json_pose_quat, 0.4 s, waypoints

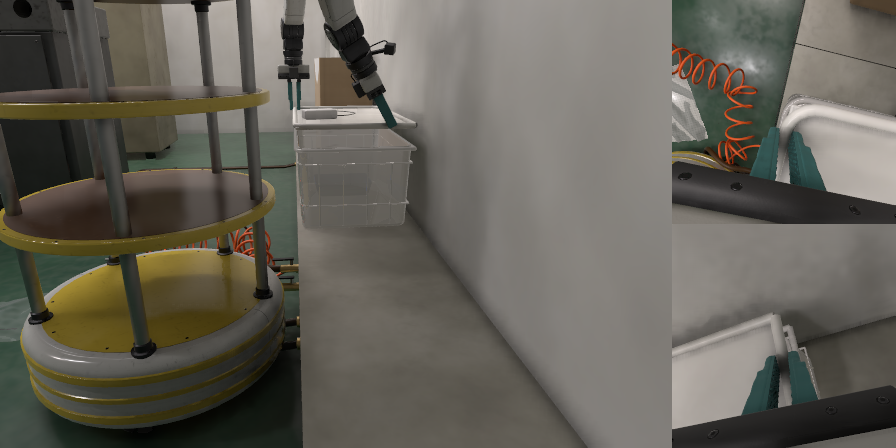R 299 543 303, 21 49 -85, 68 -69 -23, 14. L -229 716 301, 0 0 -100, 71 71 0, 14. Camera 977 -490 450, -61 72 -33, 77 64 -1
{"right": {"position": [0.299, 0.543, 0.303], "rotation": [0.198, -0.900, -0.338, -0.193], "gripper": 0.014}, "left": {"position": [-0.229, 0.716, 0.301], "rotation": [0.001, 0.384, 0.923, -0.001], "gripper": 0.014}}

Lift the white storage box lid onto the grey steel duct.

{"right": {"position": [0.400, 0.423, 0.311], "rotation": [0.197, -0.904, -0.324, -0.199], "gripper": 0.000}, "left": {"position": [-0.121, 0.615, 0.309], "rotation": [0.000, 0.397, 0.918, -0.001], "gripper": 0.000}}
